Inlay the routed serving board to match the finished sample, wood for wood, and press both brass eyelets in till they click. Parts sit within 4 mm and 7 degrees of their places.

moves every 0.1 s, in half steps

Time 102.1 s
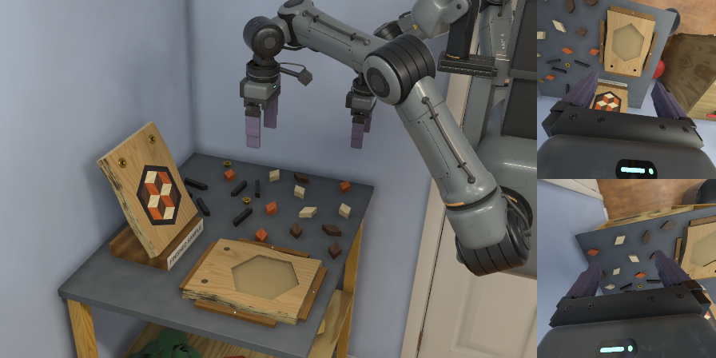C530 R566681619500600500467500406094e639585633 L500647551500600500466500406094e557588497

hold
R500496500 L500498500
R500490500e500490500 L500490500e500490500
R500478500e500478500 L500478500e500476500
R500468500e498466501 L500468500e499466498
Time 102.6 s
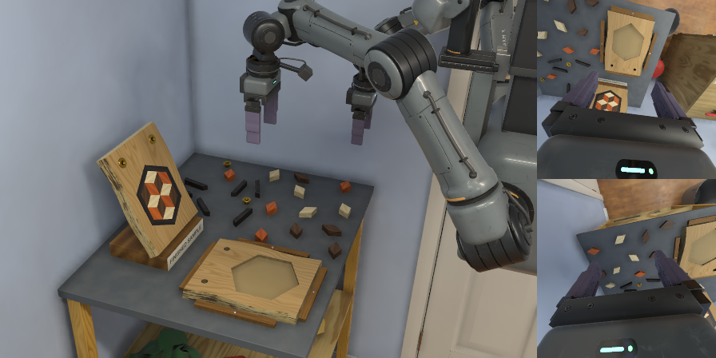C530 R566677619500600500467500406094e639583633 L500643551500600500467500406094e557586497

R500460500e500460500 L500460500e500460500
R500452500e502456499 L500450500e505458505
R500448500e505456495 L500446500e509458511
R500452500e503458497 L500452500e507460506
R500462500e498462501 L500462500e498460499
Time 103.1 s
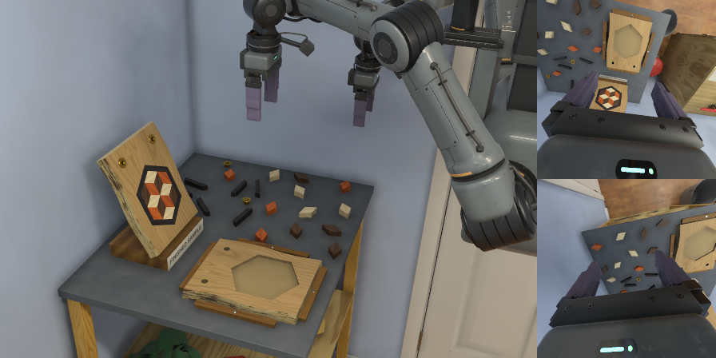C530 R566664619500600500467500406094e640571632 L500630551500600500466500406094e559574499

R500464500e498460501 L500464500e497460497
R500460500e500458500 L500460500e500460500
R500458500e500460500 L500458500e501460502
R500460500e500460500 L500460500e500460500
R500460500e500460500 L500460500e500460500
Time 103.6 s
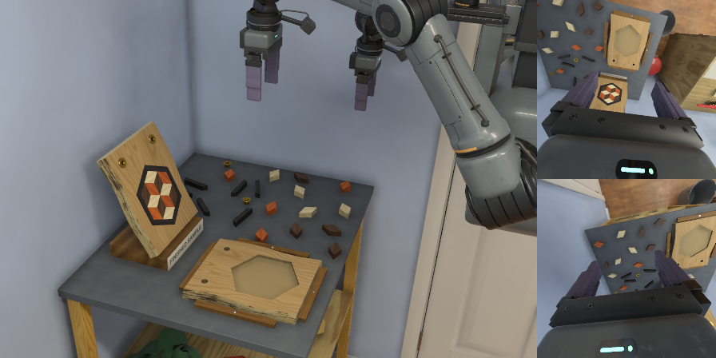C530 R566653619500600500467500406094e639560632 L500619551500600500467500406094e558563499

R500462500e500460500 L500462500e498460499
R500462500e500460500 L499460502e500460500
R500460500e500460500 L500460500e500460500
R500460500e500460500 L500460500e500460500
R500460500e500460500 L500462500e498460499
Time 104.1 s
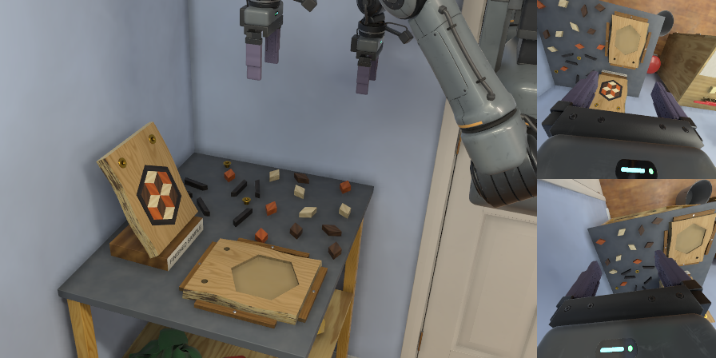C530 R566642619500600500467500406094e639549632 L500608551500600500467500406094e558552499

R500460500e500460500 L500460500e500460500
R500460500e499460502 L500460500e500460500
R500462500e499460502 L500462500e499460498
R500462500e500460500 L500462500e499460498
R500464500e498460501 L500464500e497460497
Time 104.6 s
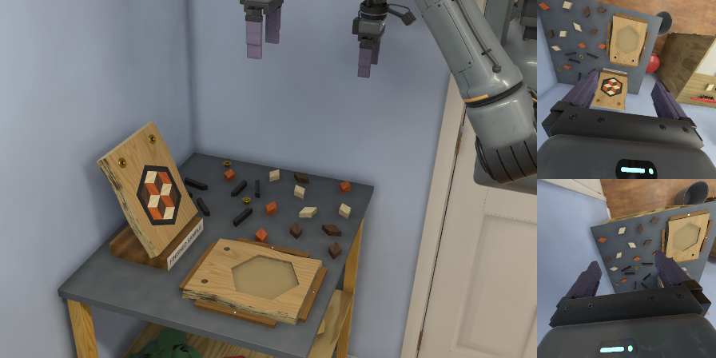C530 R566631619500600500467500406094e639538632 L500597551500600500467500406094e558541498

R500472500e495462505 L500472500e490462491
R500484500e495476503 L500482500e492474491
hold
hold
hold
hold
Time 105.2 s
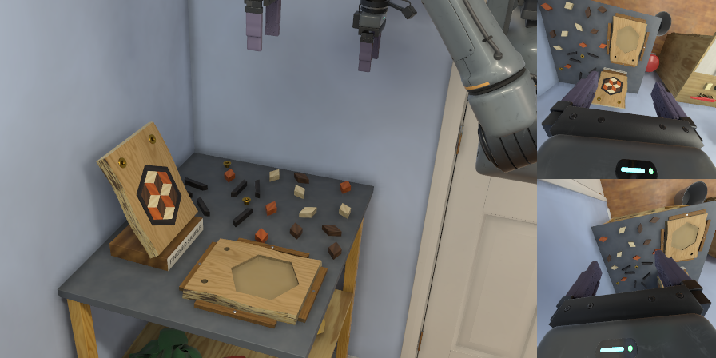C530 R566629619500600500467500406094e638533633 L500594551500600500467500406094e557536497

hold
hold
B500499505
B500497512
B499495520
B499494527
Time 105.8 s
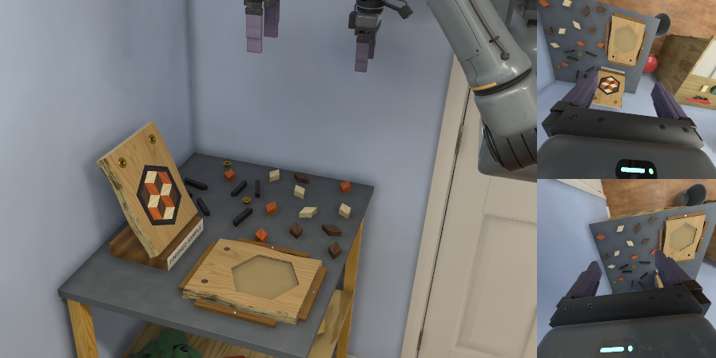C530 R562629617500600500471500404094e635532634 L500594546500600500471500404094e558536496

B499492535
L498500499 B499490542
B499489548
B499488554
B498486560
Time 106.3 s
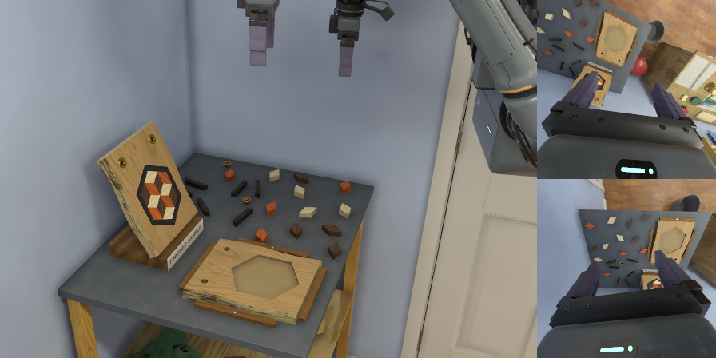C530 R549629609500600500489500401094e619532638 L500594528500600500488500401094e566536489

B498485566
B498484570
B499483573
B499482576
B499482579
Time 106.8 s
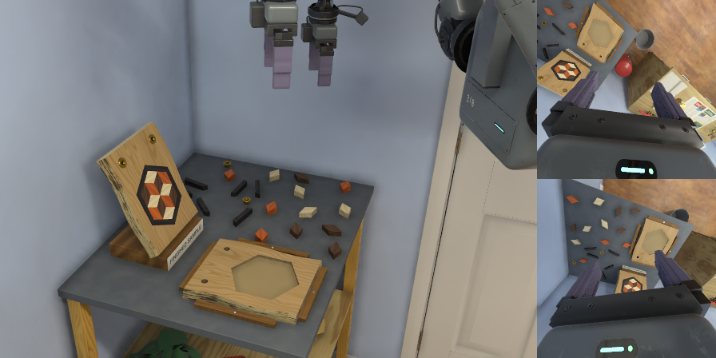C530 R531628592500600500516500401094e592532639 L507594500500600500516500401094e581536481

B498481581
B498481582
B498481582
B499481582
B499482580
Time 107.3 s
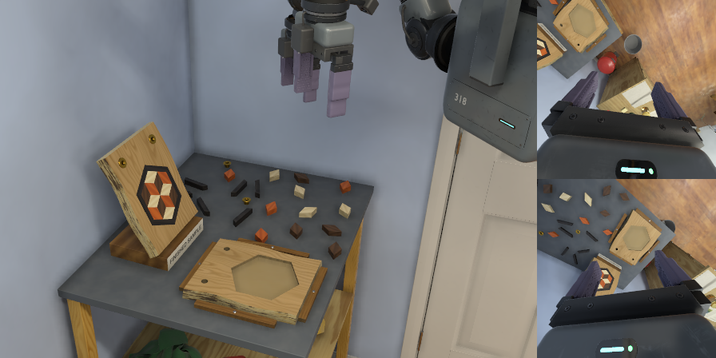C530 R519629567500600500546500411094e561532631 L524594473500600500546500411094e600536478

B499482578
B498483575
B498483572
B499484567
B499486563
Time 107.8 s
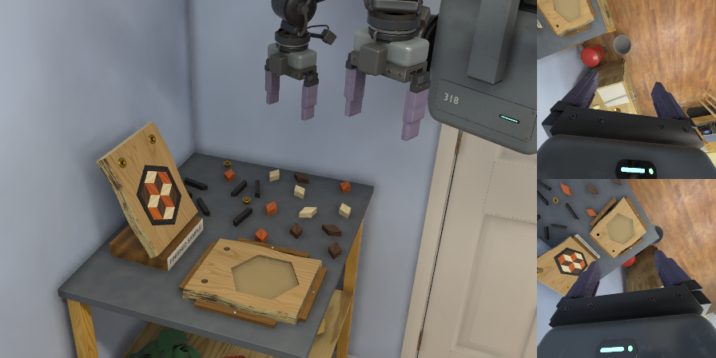C530 R514628543500600500569500427094e537532616 L545594454500600500569500427094e617536480

B499487557
B498488551
B498490545
B499492538
B500493531
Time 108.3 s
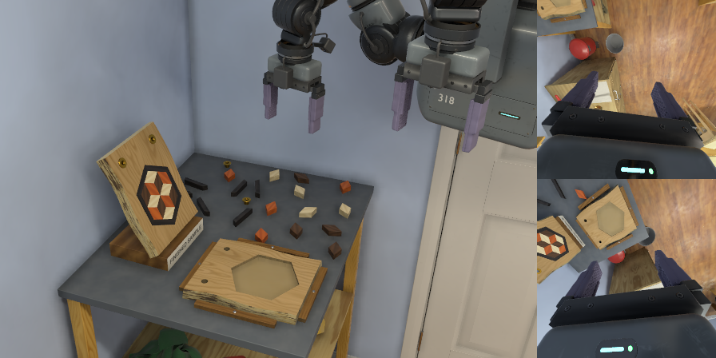C530 R515629528500600500581500441094e524532602 L561594445500600500580500441094e628536484

B500494523
B499496516
B499498508
hold
hold
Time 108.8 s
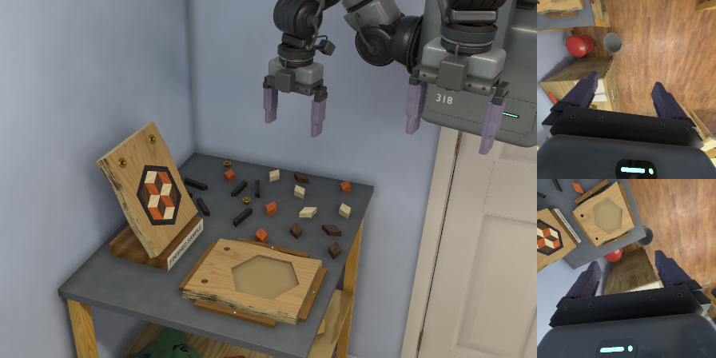C530 R515628525500600500583500444094e520532598 L565594444500600500583500444094e631536485

hold
R498500501
R493502502
R484502506498500501500
R476504510e500502515
R471506513496498501500e501500517
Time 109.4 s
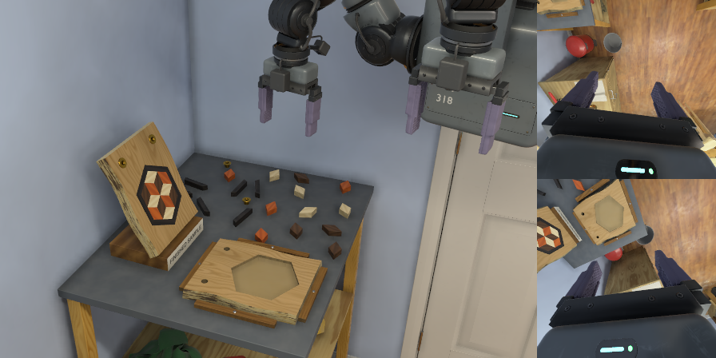C530 R512629526499600499583500444094e520533600 L565594444500600500583500444094e631536485

R465508515495498503500e500502521
R457510521495498503500e499506525
R451512526493498504500e500508529
R448514531493498504500e501508534
R446518536493498504500e500510535
